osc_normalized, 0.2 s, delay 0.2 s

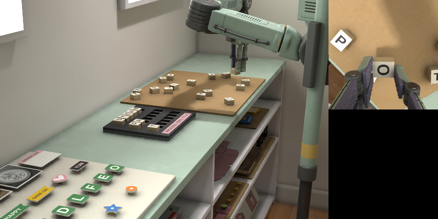R 692 -92 80, 1 0 -100, 100 -3 1, 29. Base. Camera -855 1239 547, 80 -52 -30, -54 -84 0

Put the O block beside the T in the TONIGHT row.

[-0.164, 0.322, 0.000, -0.012, 0.002, 0.102, 1.00, 0.000, 0.000, 0.000]
